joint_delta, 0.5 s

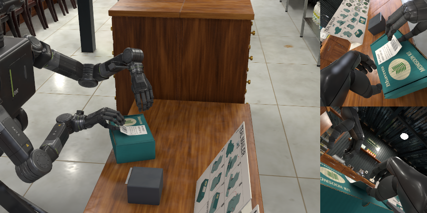R joints 39 10 -88 104 -62 -87 85, 448 70 120, 88 3 -47, 47 4 88, 22, tips 15 28 125, 21 65 126, 4 66 125, -12 66 121, -27 68 109. L joints 46 36 -24 97 73 -86 -33, 507 197 146, 7 -3 -100, -42 91 -5, 40, tips 15 -19 124, 21 -74 125, 4 -74 126, -12 -75 122, -27 -77 109. Torso joints 295. Base. Camera 827 -1425 929, -13 89 -43, 99 14 0

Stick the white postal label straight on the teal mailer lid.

R501509497506499511508500t499500500i500500500m500500500r500500500l500500500 L565376406430412505582499t500500500i500500500r500499500l500500500 B500500500
